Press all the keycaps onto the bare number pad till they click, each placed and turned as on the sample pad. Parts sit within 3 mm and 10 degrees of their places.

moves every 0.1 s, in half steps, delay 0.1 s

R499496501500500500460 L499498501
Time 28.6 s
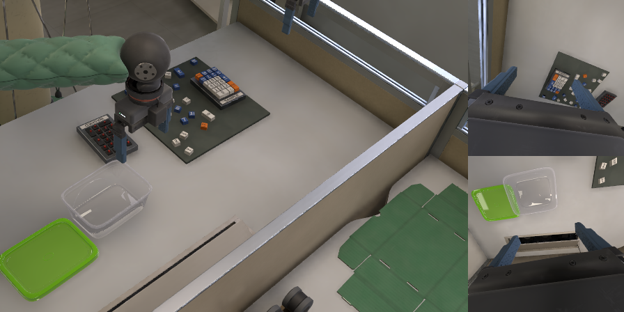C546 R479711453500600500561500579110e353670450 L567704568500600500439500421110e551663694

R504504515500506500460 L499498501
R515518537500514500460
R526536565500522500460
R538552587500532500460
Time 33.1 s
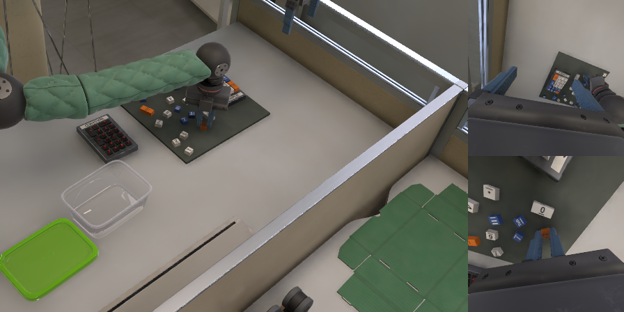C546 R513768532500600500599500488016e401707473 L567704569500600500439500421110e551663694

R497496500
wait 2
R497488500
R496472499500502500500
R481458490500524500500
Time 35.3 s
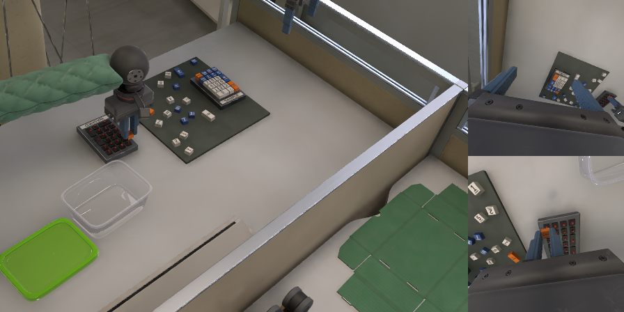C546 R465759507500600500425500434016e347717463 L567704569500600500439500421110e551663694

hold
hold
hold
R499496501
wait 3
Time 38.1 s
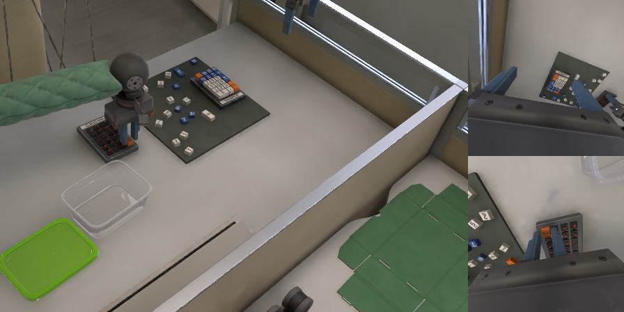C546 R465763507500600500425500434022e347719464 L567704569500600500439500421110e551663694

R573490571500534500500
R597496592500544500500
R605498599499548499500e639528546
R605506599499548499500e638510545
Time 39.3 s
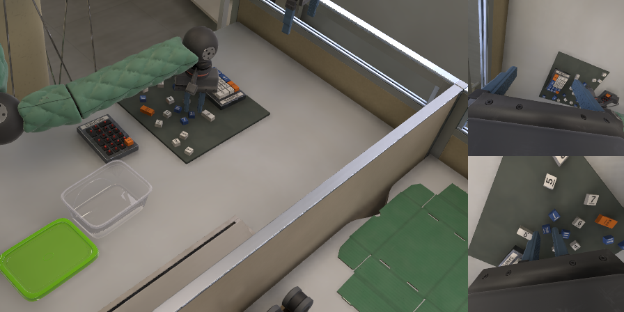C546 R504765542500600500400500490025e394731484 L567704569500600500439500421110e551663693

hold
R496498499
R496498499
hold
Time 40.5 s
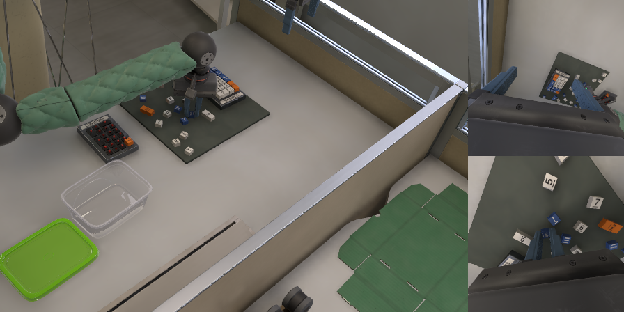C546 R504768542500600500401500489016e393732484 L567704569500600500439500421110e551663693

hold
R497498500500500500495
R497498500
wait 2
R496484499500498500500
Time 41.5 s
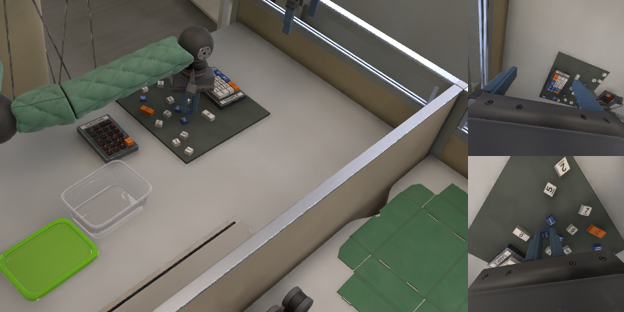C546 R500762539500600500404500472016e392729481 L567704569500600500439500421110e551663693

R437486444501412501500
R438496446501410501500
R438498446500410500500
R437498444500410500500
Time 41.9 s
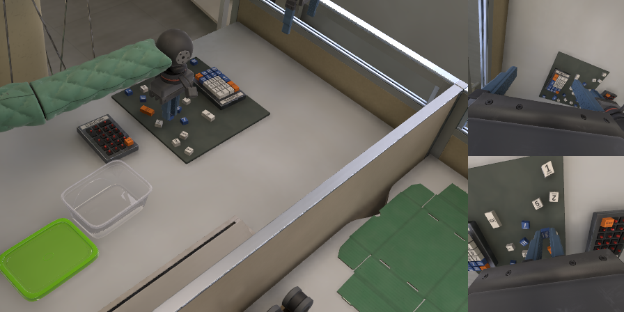C546 R487760527500600500442500419016e379718469 L567704569500600500439500421110e551663694

R438496446501410501500
R437496444500410500500
R436498443500408500500
R436500446501408501500
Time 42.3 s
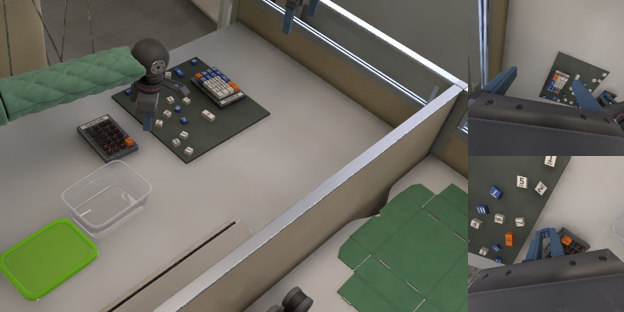C546 R473760514500600500513500401016e359706459 L567704569500600500439500421110e551663694

R438498446501410501500
R450500457500428500500
R466504469500450500500
R480504483500472500500
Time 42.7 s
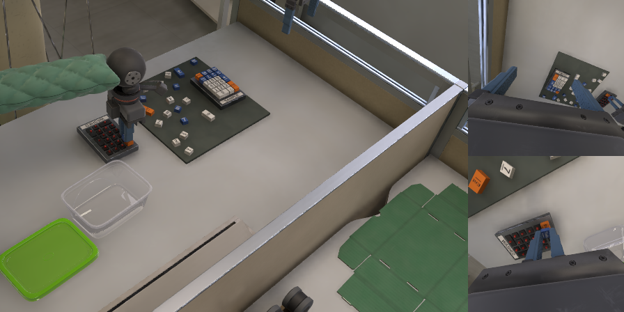C546 R462760504500600500562500422016e346699456 L567704569500600500439500421110e551663694

R493500496500490500500
hold
hold
R499498501500500500500
hold
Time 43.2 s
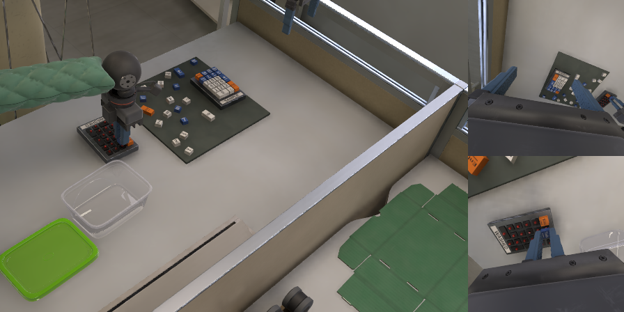C546 R461761503500600500566500425016e345698455 L567704568500600500439500421110e551663693

R500502500
R500510500
R500516500
R500516500
R499516501
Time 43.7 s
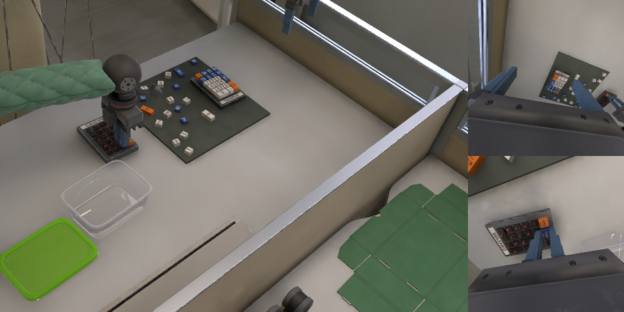C546 R462764503500600500566500425016e345700456 L567704569500600500439500421110e551663694

R499518501
R499514501
R497504500
R497496500
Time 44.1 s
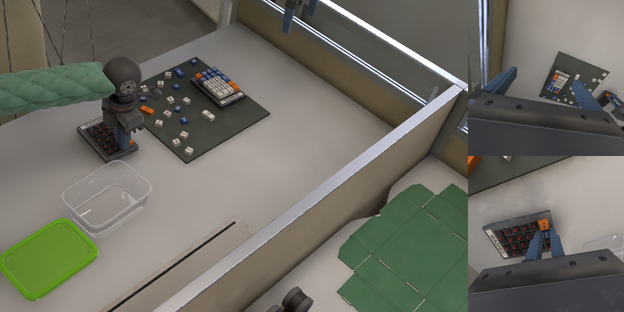C546 R462765503500600500566500425016e345700456 L566704569500600500439500421110e551663693

hold
hold
hold
hold
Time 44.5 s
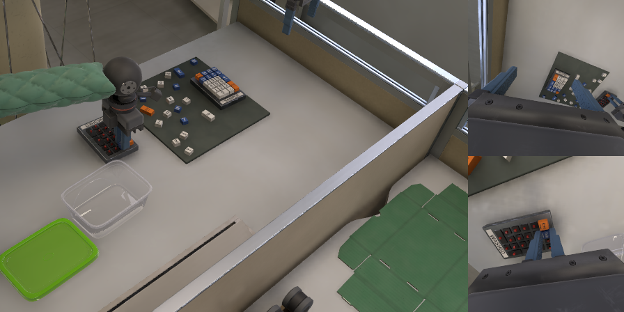C546 R462765503500600500566500425016e345700456 L567704569500600500439500421110e551663694

R499496501500498500510
R499496501500498500506
R499496501500500500500
hold
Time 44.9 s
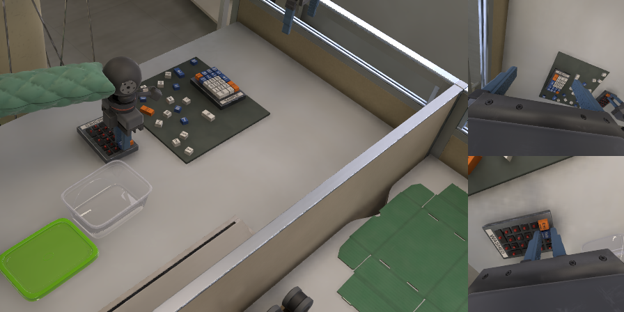C546 R462765503500600500566500425026e345700456 L567704569500600500439500421110e551663694

hold
hold
R499490501
R499478501
R509476525500488500503
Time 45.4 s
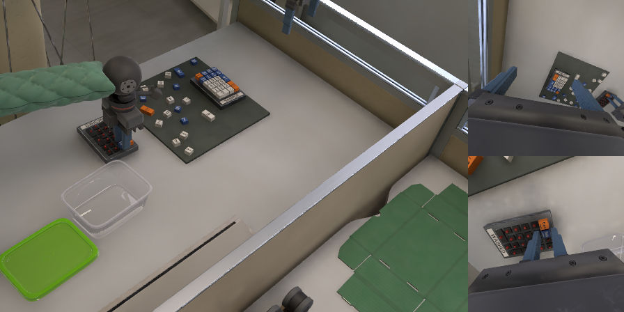C546 R462763503500600500566500425022e345700456 L567704569500600500439500421110e551663694

R528486569500466500500e567506506
R541496604500452500500
R550496621500444500500
R550498627500442500500
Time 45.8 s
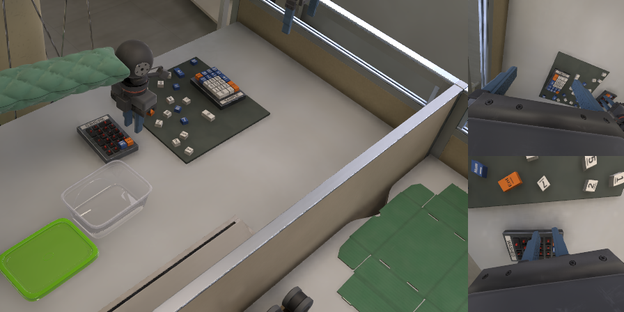C546 R470761522500600500586500449025e361702458 L567704569500600500439500421110e551663693

R550498627500440500500
R549496625500440500500
R549496625500440500500
R549498625501440499500
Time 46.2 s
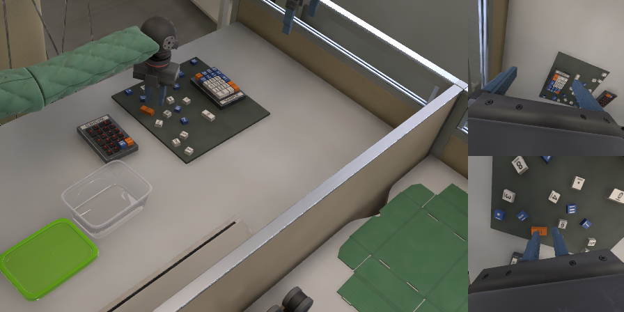C546 R481761550499600500600501492025e387705466 L567704569500600500439500421110e551663694

R547498621501442499500
R549496622501442499500
R547496621500442500500
R547502621500442500500
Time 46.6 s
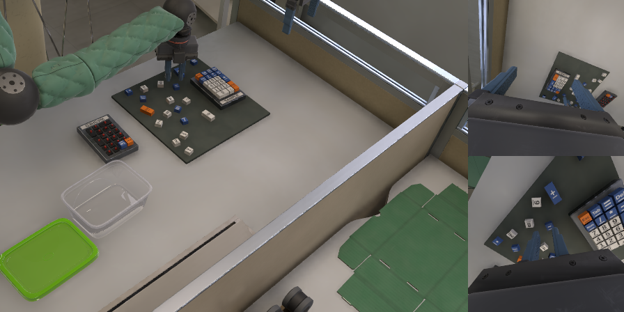C546 R492761576499600500594501535025e412706479 L567704569500600500439500421110e551663693

R548508622501442499500
R541512607501450499500
R531512583501460499500
R519508549501474499500
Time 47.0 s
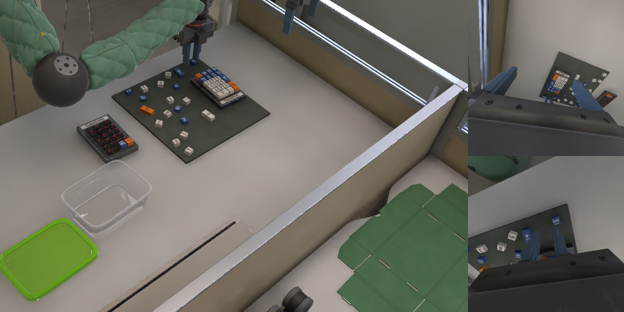C546 R501764599499600500574501567025e431705495 L567704569500600500439500421110e551663693

R507502521
hold
hold
hold
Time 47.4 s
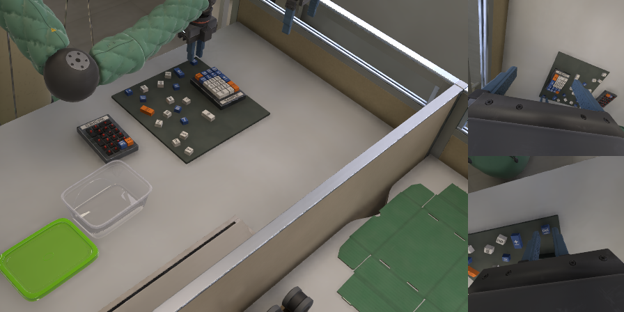C546 R502765601500600500571500571025e433705497 L567704569500600500439500421110e551663693

R496512501
R496524501500500500495
R494518500
hold
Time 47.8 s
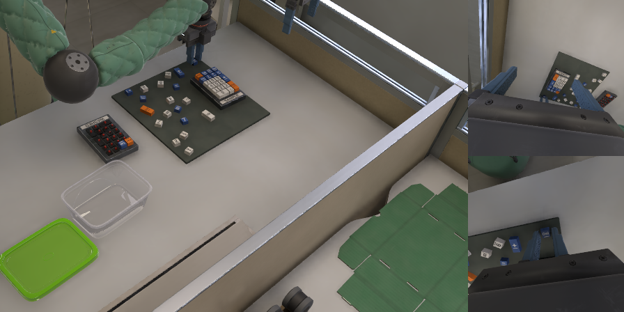C546 R502768602500600500571500571020e433707497 L567704569500600500439500421110e551663693

R497498500500500500495
hold
R497498500500500500495
hold
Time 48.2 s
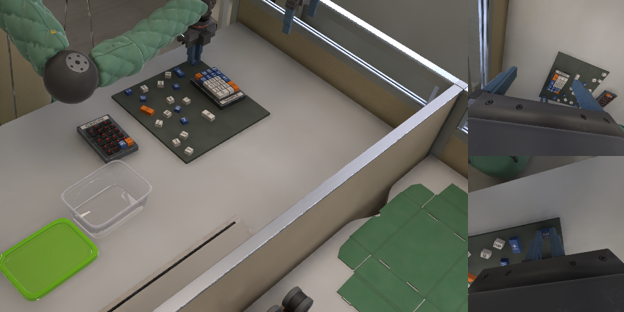C546 R502768602500600500571500571016e433707497 L567704569500600500439500421110e551663693

R497498500500500500495
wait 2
R499484499
R494468492500508500500
R478456456499538499500
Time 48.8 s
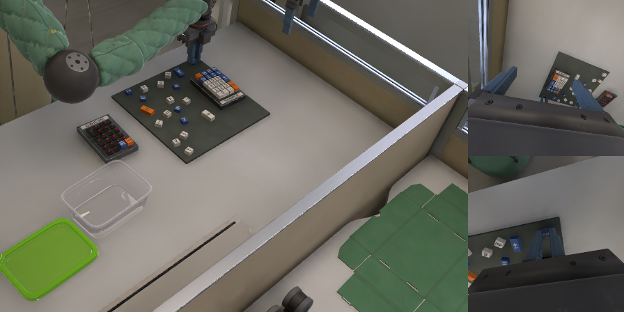C546 R502765601500600500572500569016e432705496 L567704569500600500439500421110e551663693

R459456419500572500500
R450470393500590500500
R446488383500600500500e394532434
R446498386500602500500
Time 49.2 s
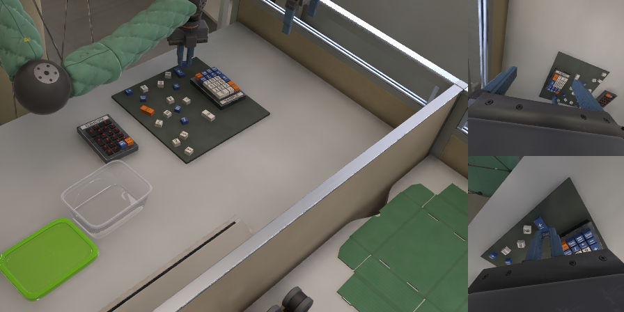C546 R493759581500600500599500515016e414708482 L567704568500600500439500421110e551663693

R445498385499604501500
R446498386499602501500
R446498383500602500500
R446498383500602500500
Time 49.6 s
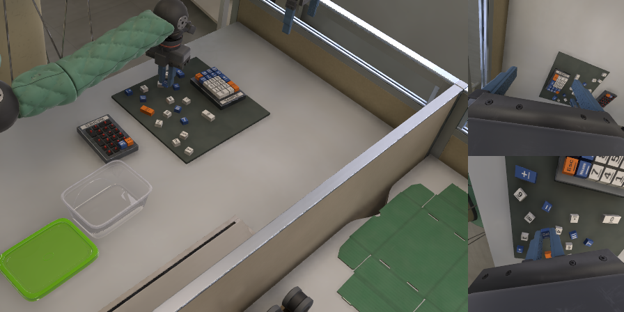C546 R483760559500600500586500449016e396712473 L567704569500600500439500421110e551663694

R445498385499602501500
R445500385499602501500
R446498386499602499500
R446498386499602499500
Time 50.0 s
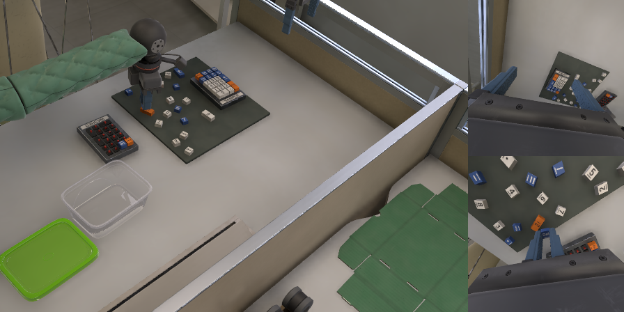C546 R471760534500600501527501404016e370714465 L567704569500600500439500421110e551663694

R446498386499602501500
R446498386499602501500
R449500392500596500500
R458502409500580500500
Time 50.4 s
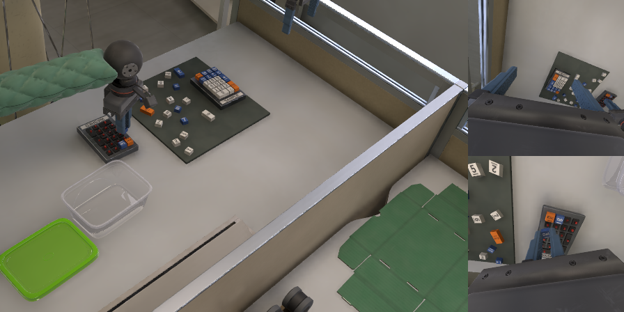C546 R460759509500600500454500411016e346713461 L567704569500600500439500421110e551663694

R468504433499560501500
R484504468499530501500
R496500490499510499500
hold
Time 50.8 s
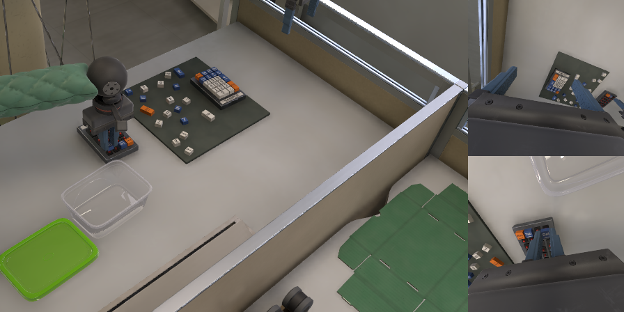C546 R455761497500600500425500434016e334711460 L567704568500600500439500421110e551663694

hold
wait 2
R500496503
hold
R500496503
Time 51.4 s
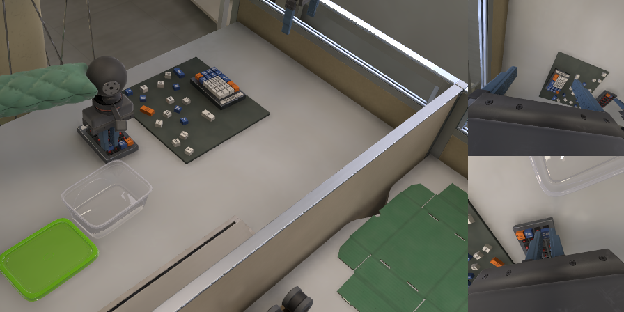C546 R455761497500600500425500434016e334711460 L567704568500600500439500421110e551663693

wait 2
R499498501
R499502501
R499510501
R499516501
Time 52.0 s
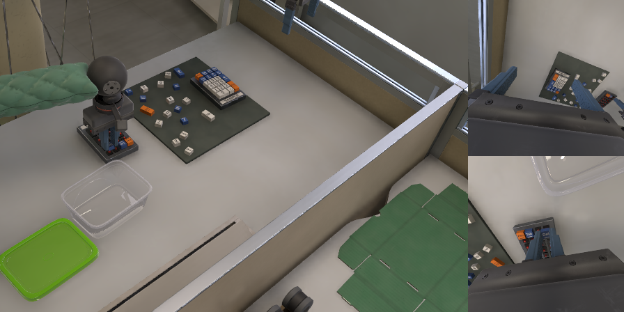C546 R455761497500600500425500434016e334711461 L567704568500600500439500421110e551663693

R499518501
R499518501500502500500
R499518501
R499514501500500500500
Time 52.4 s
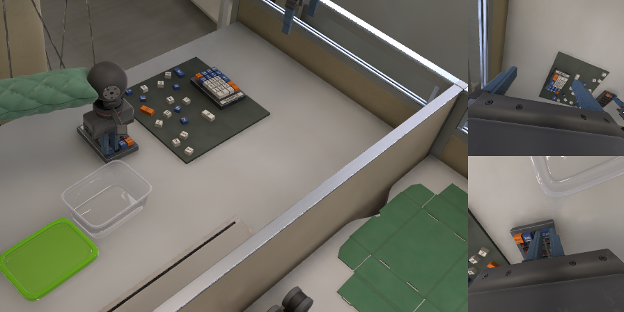C546 R455764497500600500424500434016e334712461 L567704568500600500439500421110e551663693

R499504501
R499498501
hold
hold
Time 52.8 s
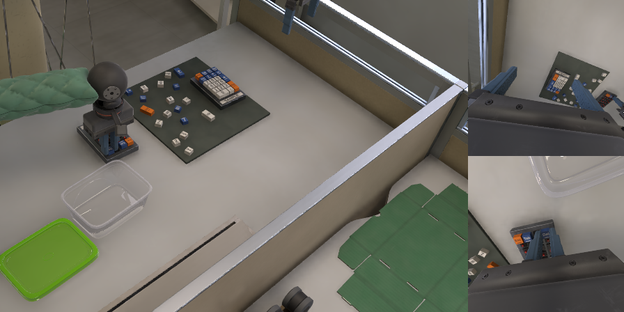C546 R455764497500600500425500434016e334713461 L567704568500600500439500421110e551663693

hold
R499496501
R499496501500500500510
R499496501500500500506
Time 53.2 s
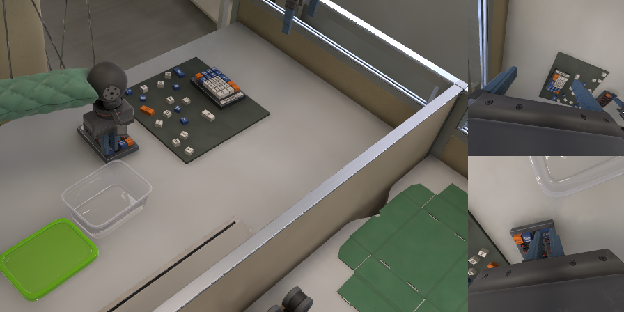C546 R455764497500600500425500434016e334712461 L567704569500600500439500421110e551663693

hold
hold
R500490503
R500480503
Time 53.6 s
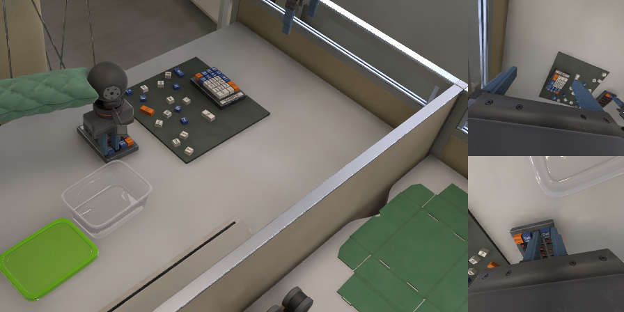C546 R455764497500600500425500434022e334712461 L567704569500600500439500421110e551663694

R516476524500492500503
R543486559500480500500
R569494590500472500500
R581498601500468500500e622530521
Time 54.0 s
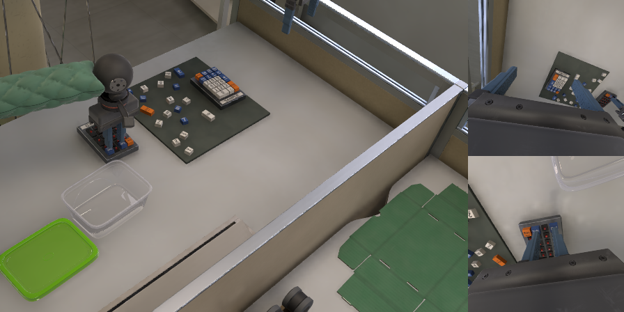C546 R461761505500600500431500427025e346716462 L567704569500600500439500421110e551663694

R584498606500466500500
R582496608500466500500
R579500608500466500500
R578508601499466499500
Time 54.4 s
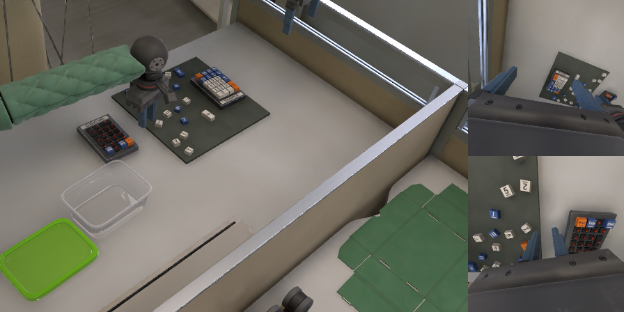C546 R479761528499600500451500413025e372721469 L567704569500600500439500421110e551663693

R572514595501470499500
R555514573501476499500
R533510543501484499500
R512502517
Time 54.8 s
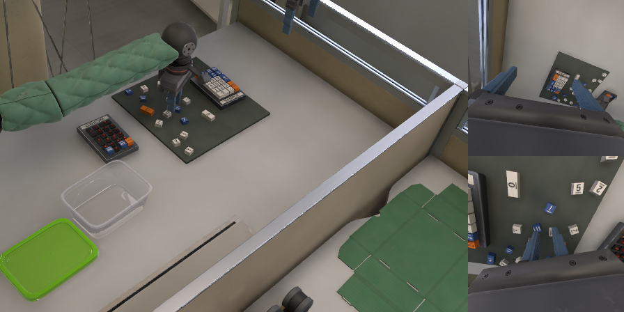C546 R493765546499600500470500405025e389724477 L567704569500600500439500421110e551663693

R500498503
hold
hold
hold
